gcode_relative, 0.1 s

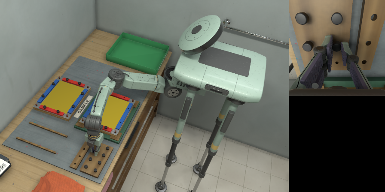R 495 525 51, 0 0 -100, 100 -1 0, 16. Base. Camera 57 1330 1457, 17 -67 -72, -94 -34 10

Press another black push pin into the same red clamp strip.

G91 G1 X0.0 Y0.0 Z0.9 A0.0 B0.0 C0.0 S0.4
